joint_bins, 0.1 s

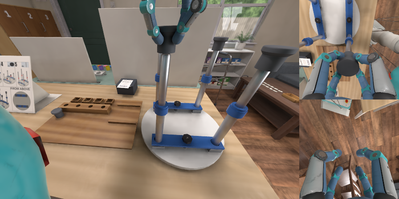R joints 53 106 -37 130 112 -91 73, 302 -399 1181, 1 0 -100, 87 -49 1, 46, tips 0 -30 123, 29 0 123, 0 29 123, -29 0 123. L joints 99 60 -78 128 -74 83 -12, 327 157 1155, 2 0 -100, -18 -98 0, 29, tips 0 20 122, 22 0 123, 0 -22 123, -19 0 123. Torso joints 558. Base. Head 38 36. Camera 145 54 1168, 64 50 -59, 62 -79 0

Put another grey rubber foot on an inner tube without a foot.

128 128 128 128 128 128 128 95 128 128 128 128 128 128 128 128 128 128 128 128 127 128 128 128 127 128 128 28 128 129 128 128 128 128 128 128 128 128 128 128 128 128 128 128 128 128
